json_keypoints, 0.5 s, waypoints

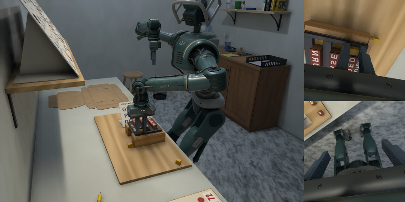R 270 -51 289, 0 0 -100, 0 -100 0, 110. L 360 440 87, 1 0 -100, 95 30 1, 19. Base. Camera 386 1398 628, -7 -92 -39, -100 7 1
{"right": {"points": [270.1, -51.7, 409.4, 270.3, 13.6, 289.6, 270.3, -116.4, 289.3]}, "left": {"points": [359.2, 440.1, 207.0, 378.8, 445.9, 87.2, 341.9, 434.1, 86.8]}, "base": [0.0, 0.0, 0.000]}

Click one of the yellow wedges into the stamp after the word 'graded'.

{"right": {"points": [272.3, -49.8, 409.7, 272.3, 15.2, 289.7, 272.2, -114.8, 289.7]}, "left": {"points": [359.3, 440.3, 206.9, 385.8, 448.3, 87.1, 334.5, 432.1, 86.7]}}
